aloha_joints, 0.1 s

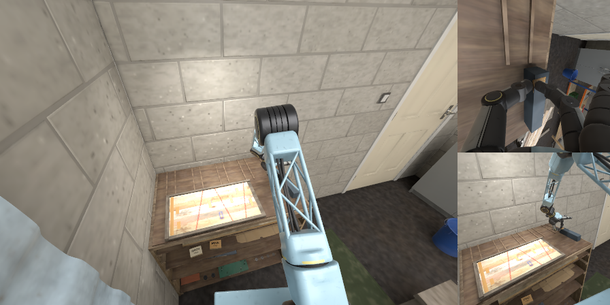R joints -6 52 -10 90 -45 39 113, 838 -174 76, 14 -57 -81, 18 -79 58, 2, tips 0 -14 175, 30 125 157, 0 11 178, -30 125 157. Torso joints 570. Base. Camera 27 199 885, 79 -4 -61, -5 -100 0
[-0.100, 0.913, -0.182, 1.565, -0.790, 0.673, 1.973, 0.01, 0.000, -0.014, 0.175, 0.030, 0.125, 0.157, 0.000, 0.011, 0.178, -0.030, 0.125, 0.157, 0.570, 0.000, 0.000, 0.000]

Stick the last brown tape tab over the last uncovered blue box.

[-0.091, 0.903, -0.174, 1.567, -0.783, 0.674, 1.960, 0.00, 0.000, -0.010, 0.175, 0.030, 0.124, 0.157, 0.000, 0.006, 0.178, -0.030, 0.125, 0.157, 0.570, 0.000, 0.000, 0.000]
